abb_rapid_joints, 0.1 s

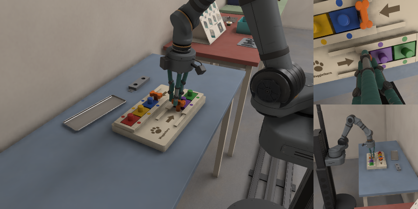R joints -54 71 20 118 -10 44 -56, 472 37 75, 7 0 -100, 46 -89 3, 18. Torso joints 685. Base. Camera 161 763 555, 40 -74 -54, -88 -47 0
MoveAbsJ [-54.2,70.6,20.3,118.0,-10.1,44.2,-56.4], vmax, fine, tool0;
g_MoveTo 18.3;
Set_torso [685.2];
Set_base [0.0,0.0,0.0];

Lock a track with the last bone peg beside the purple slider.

MoveAbsJ [-56.4,73.3,22.0,116.9,-9.8,43.5,-56.7], vmax, fine, tool0;
g_MoveTo 12.5;
Set_torso [684.0];
Set_base [0.0,0.1,0.0];
